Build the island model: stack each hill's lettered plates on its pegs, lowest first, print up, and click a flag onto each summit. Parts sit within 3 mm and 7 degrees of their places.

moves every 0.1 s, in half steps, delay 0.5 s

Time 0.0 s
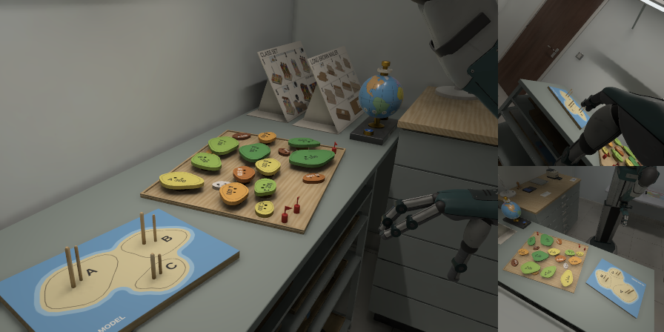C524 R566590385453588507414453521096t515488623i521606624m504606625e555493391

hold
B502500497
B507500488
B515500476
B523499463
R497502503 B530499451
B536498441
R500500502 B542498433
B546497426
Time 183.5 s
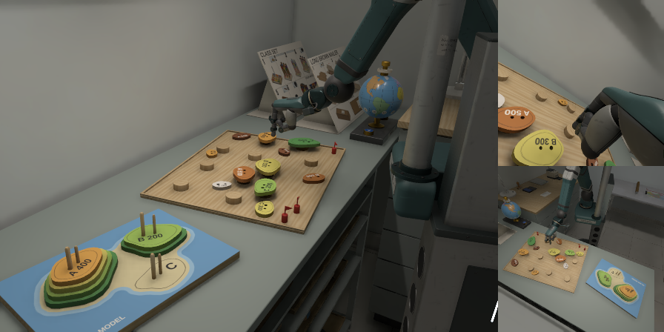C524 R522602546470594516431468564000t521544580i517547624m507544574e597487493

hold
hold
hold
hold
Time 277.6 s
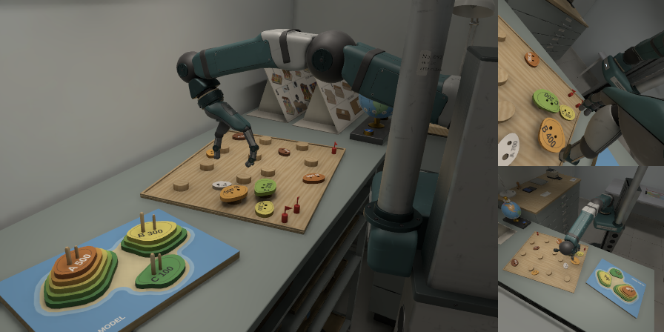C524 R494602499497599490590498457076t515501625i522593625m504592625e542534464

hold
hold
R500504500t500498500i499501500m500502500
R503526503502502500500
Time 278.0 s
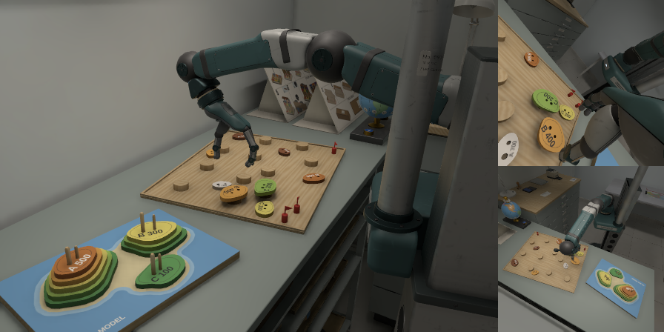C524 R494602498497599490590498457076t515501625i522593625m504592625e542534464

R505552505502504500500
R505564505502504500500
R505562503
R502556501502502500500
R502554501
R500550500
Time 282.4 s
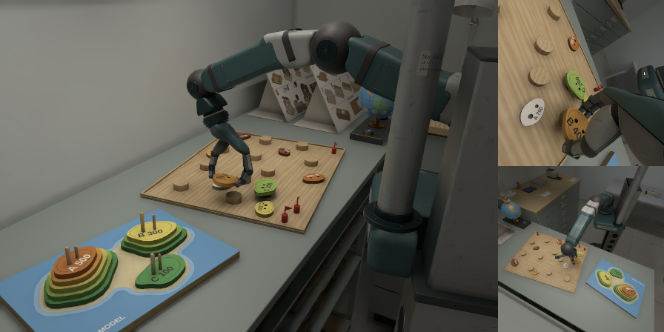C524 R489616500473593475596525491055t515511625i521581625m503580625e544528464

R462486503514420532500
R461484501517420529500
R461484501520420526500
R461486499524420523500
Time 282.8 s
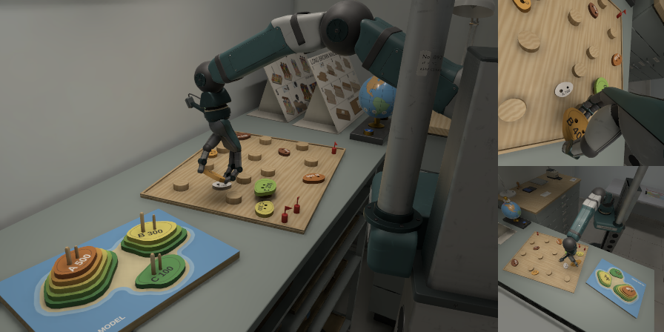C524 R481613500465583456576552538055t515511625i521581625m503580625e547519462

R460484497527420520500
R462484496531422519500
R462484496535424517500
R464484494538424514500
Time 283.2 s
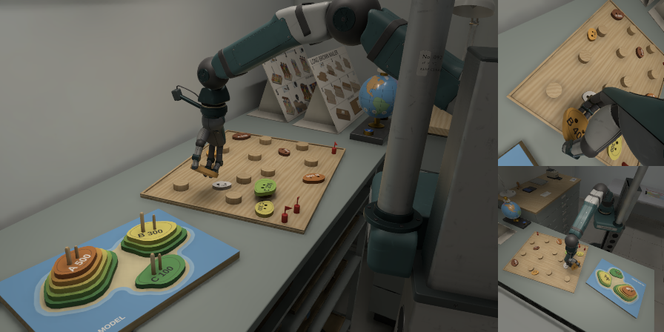C524 R474610500475580445530560574055t515511625i521581625m503580625e549515460

R463484492540424513500
R463484492543426510500
R465484492545430510500
R467486491545436508500t500524496m501492499
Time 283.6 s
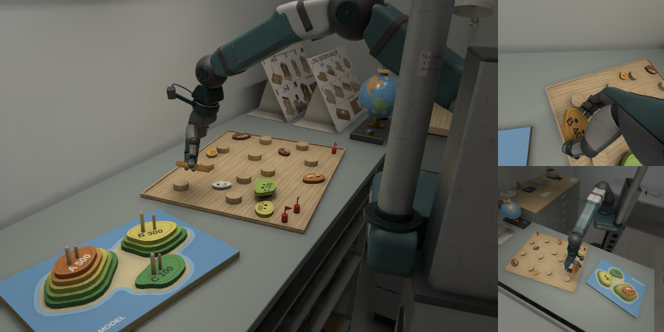C524 R466607500493587452475545586055t515511625i521581625m503580625e549512458

R475490491538448506500
R482494494530462503500
R489496496517478502500
hold
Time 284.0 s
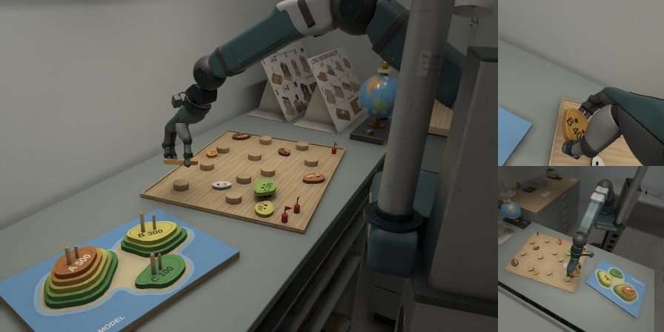C524 R459605500504597477429519568055t515511625i521581625m503580625e549510454

hold
hold
B498500499
B493500496
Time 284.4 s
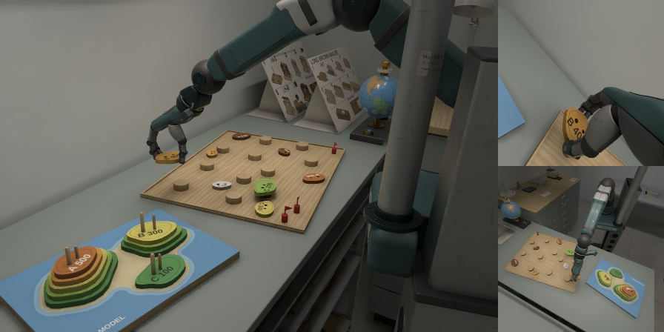C524 R454602499502600506408500539055t514511624i521581625m504580626e549508451

B485500492
B476500487
B468500483
Rt502524496m501491498 B460501478
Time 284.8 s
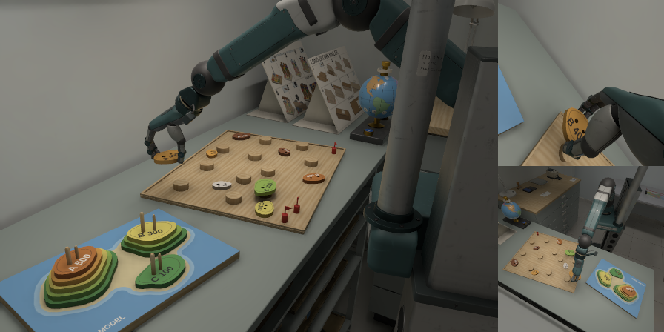C524 R453602499502600509407498536055t514511624i521581625m504580626e549508451

R502498500 B453501474
R502498501 B446501471
B441502469
B436502465
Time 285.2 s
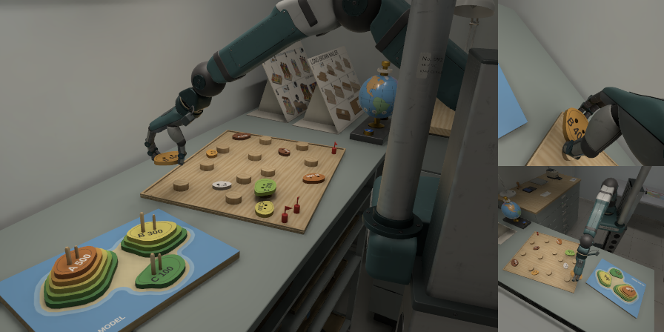C524 R454602497502600509408499539055t514511624i521581625m504580626e549508447

R502500501500500500500 B432502463
B428502462
B425503459
B424503459
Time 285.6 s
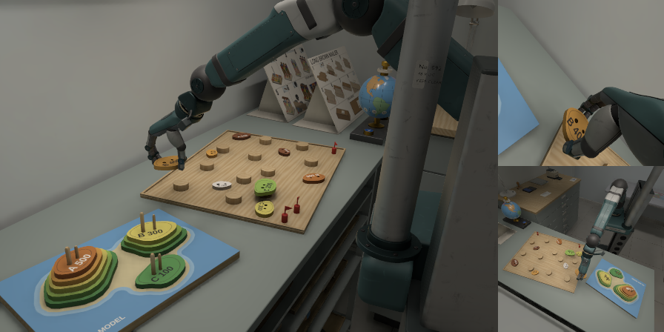C524 R455602489503600509411498545055t514511624i521581625m504580626e546508433

Rt503524496 B424503460
B425503460
B426503460
B428503462
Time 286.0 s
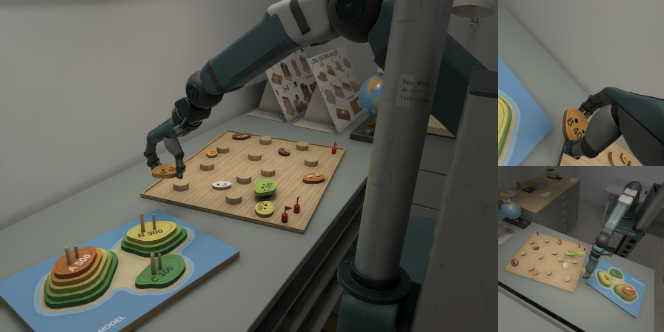C524 R457602478504600508416499555055t514511624i521581625m504580626e541508414

B431502464
R500500500 B436502466
B441502468
B448502471
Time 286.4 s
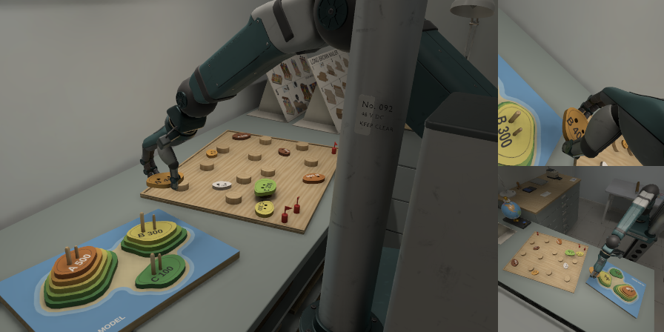C524 R457602465505600508423499564055t516511624i521581625m504580625e533508392

B453501476
B460501480
B468501483
R500500500 B477501486
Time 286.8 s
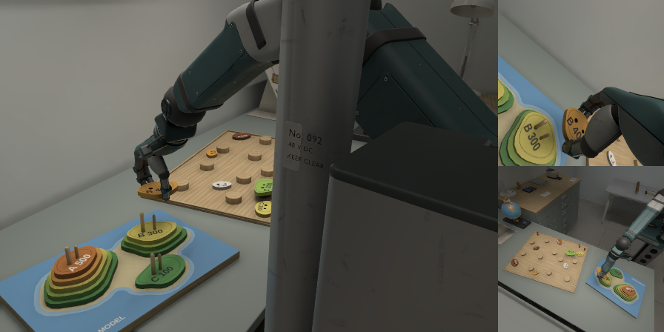C524 R455602454506600508430499572055t516511624i521581625m504580625e523508372

B485501493
hold
hold
hold
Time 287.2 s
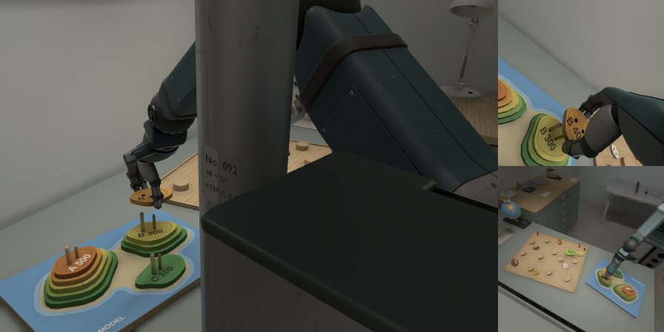C524 R453602447506600507435499576055t516511624i521581625m504580625e514508360

hold
hold
hold
hold
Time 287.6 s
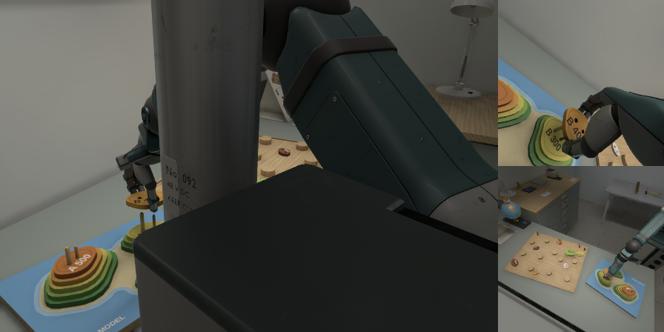C524 R451602444506600507437499577055t516511624i521581625m504580625e511508355

B500500500
Rt500524496
hold
hold
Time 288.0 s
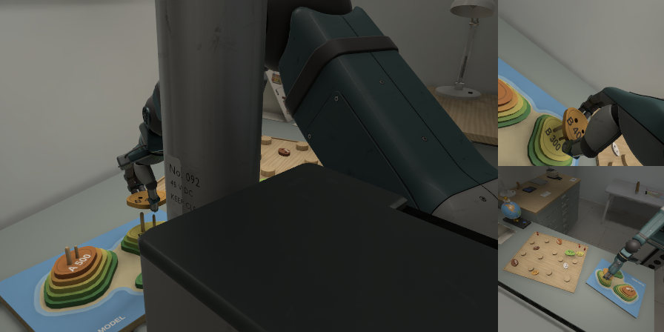C524 R452602445506600507437499578055t516511624i521581625m504580625e511508356

hold
R501516496
R501530494500498498500
R501536494
R500528498
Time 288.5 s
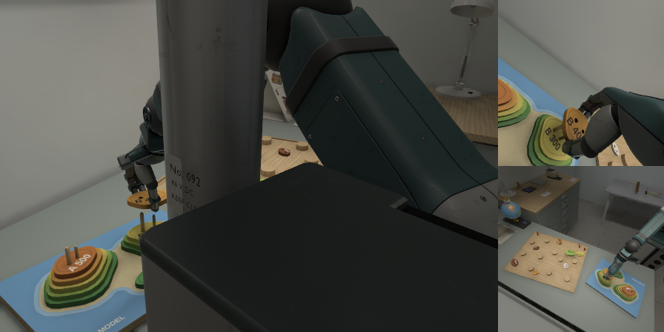C524 R452602445506600507437499578055t516511624i521581625m504580625e511508356

R500516500
R500504500
hold
hold
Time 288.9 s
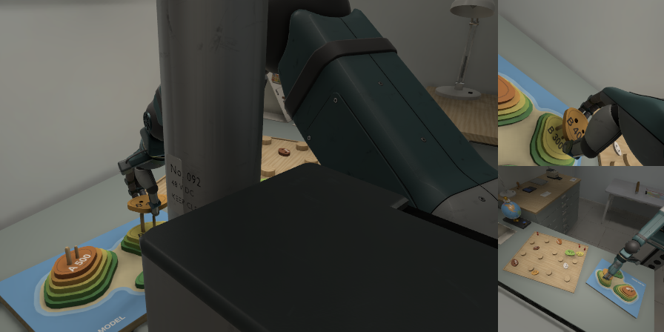C524 R452605444506600507437499577055t515511624i521581625m504580625e511509356

R502508500
R502516500
R502524500
R500526498
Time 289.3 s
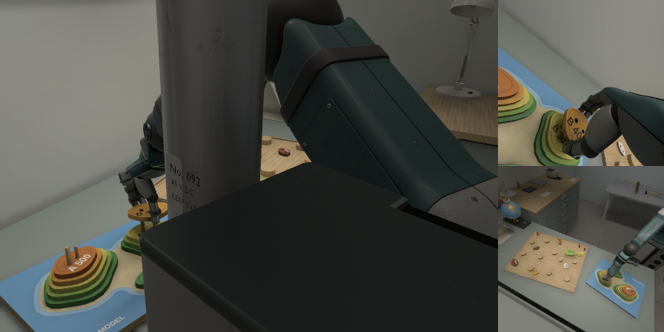C524 R452609444507600507436499577055t515511624i521581625m504580625e510510357

R500532498
R500534500
R502524500
hold
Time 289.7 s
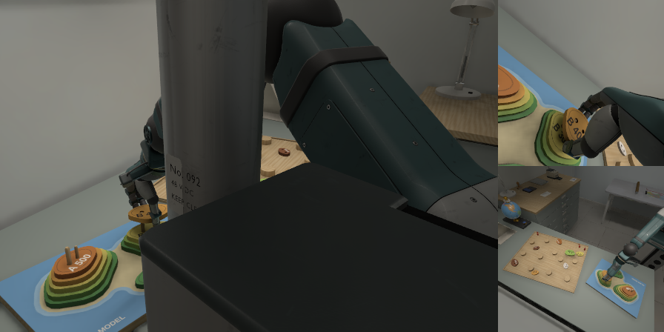C524 R452611444507600507436499577055t515511624i521581625m504580625e510511358

hold
Rt502518498i499488499m501493499
Rt501506500i499496500m500498500
Rt500499500i500501500m500501500
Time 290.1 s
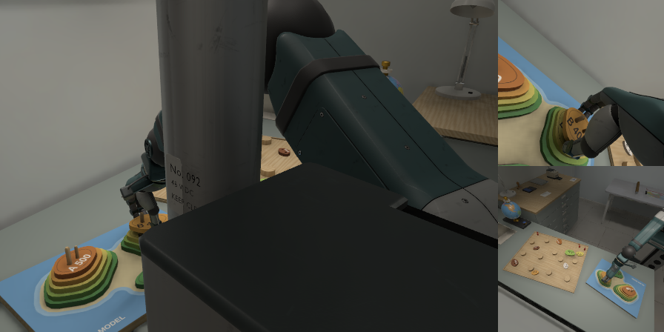C524 R452617444507600507436499577055t515511624i521581625m504580625e509514359

Rt500497500i500503500m500503500
Rt500495500i500505500m500505500
Rt500490500i500511500m500512500
Rt500492500i500508500m500510500
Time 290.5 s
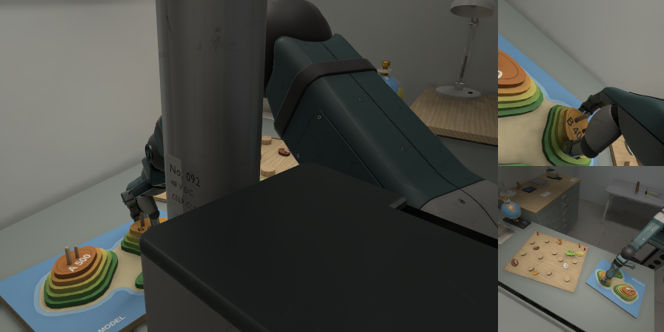C524 R452618444507600507436499577055t515511624i521582625m504580626e509515360

Rt500496500i500504500m500506500
R500494500
R500468498
R498440492
R493428461500498502500
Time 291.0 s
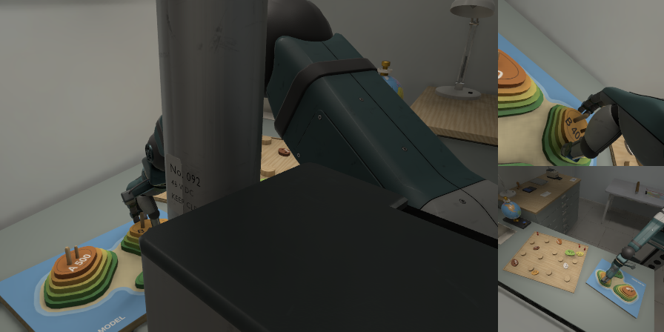C524 R452618444507600507436499577068t515505625i521588626m504587626e509515360

R487436425497498505500
R482454393496498507500
R479470373496496507500
R485488364494494508500
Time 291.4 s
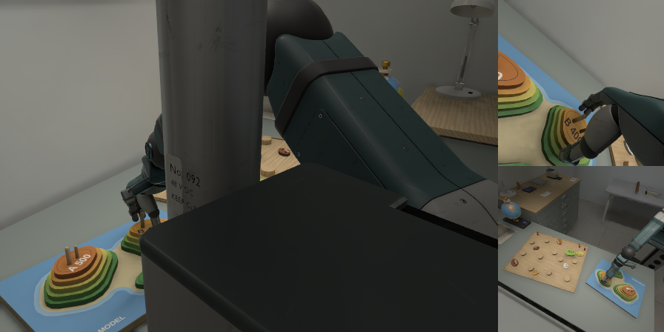C524 R452616444507600507436499577077t515501624i521593626m504593626e509514359

R490496361493496506500
R498502365491496506500
R501502372493496506500
R502502395493496506500
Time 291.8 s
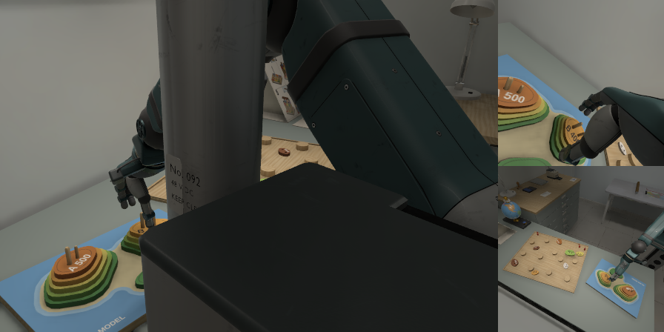C524 R450603431504600506435498576077t515501624i521592626m504593626e512501349

R502502421
R500502455496498501500
hold
hold
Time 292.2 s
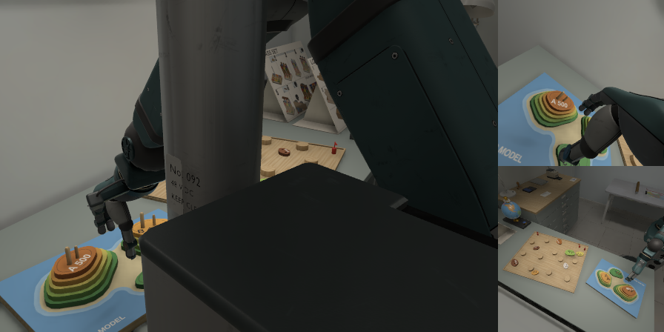C524 R448601404499600502433497574077t515501624i521592626m504593626e514490335

hold
hold
hold
R500500498
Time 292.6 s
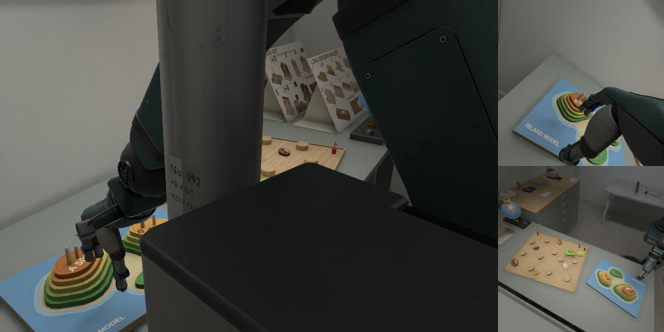C524 R449602387496600499431497573077t515501624i521592626m504593626e517485328

hold
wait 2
B501500501
B505500502
B511500504
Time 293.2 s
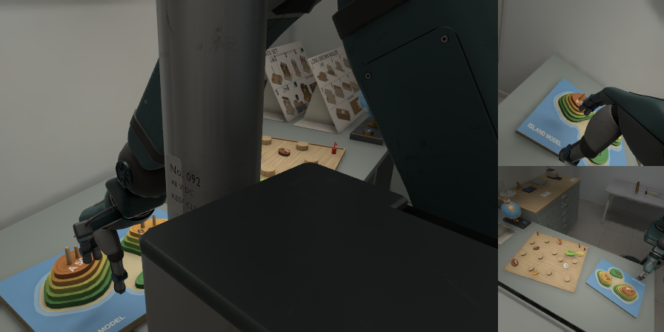C524 R449602387496600499431498573077t515501624i521592626m504593626e517485328

B517500506
B523500507
B528500509
R500500500 B534500511
B539500513
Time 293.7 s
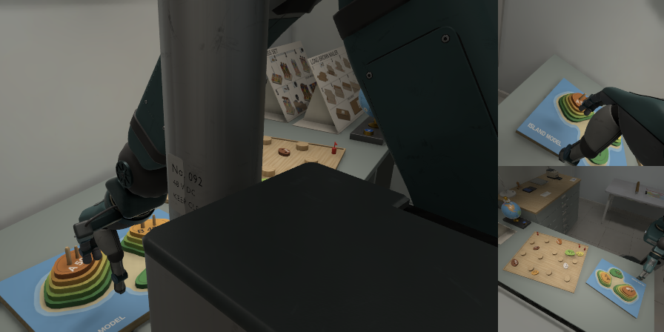C524 R449602387496600499431498572077t515501624i521592626m504593626e517485328

B544501515
B549501518
B554501519
B558501519
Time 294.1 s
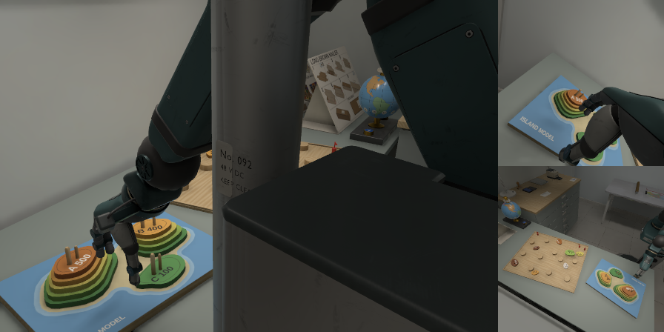C524 R454602392496600499429498571077t515501624i521592626m504593626e522485334

R500500500 B561501521
B565501523
B568501524
B572502526
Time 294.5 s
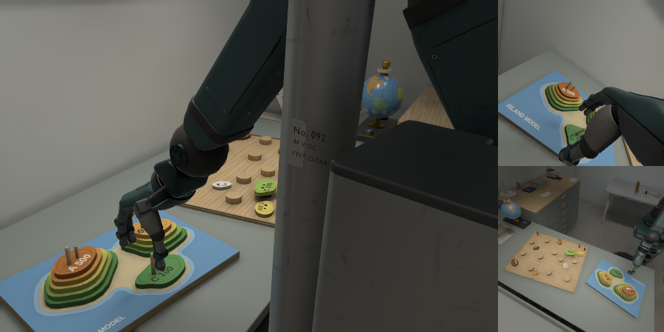C524 R462602401496600498426498567077t515501624i521592626m504593626e532485346

B574502526
B576502526
B577502526
B578502527
